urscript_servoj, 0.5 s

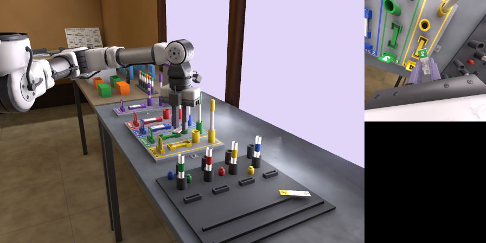R joints -50 88 83 116 88 97 90, 676 -58 899, -1 0 -100, 42 -91 0, 19. Torso joints 605. Base. Camera 147 -703 1239, 60 72 -36, 77 -64 -1
servoj([-0.8737, 1.5342, 1.4463, 2.0192, 1.5427, 1.6965, 1.5644])
rq_move(211)
set_torso([0.605])
set_base([0.000, 0.000, 0.0000])

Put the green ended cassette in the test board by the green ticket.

servoj([-1.0292, 1.5102, 1.4937, 1.9452, 1.6014, 1.6621, 2.3982])
rq_move(220)
set_base([0.000, 0.000, -0.0001])
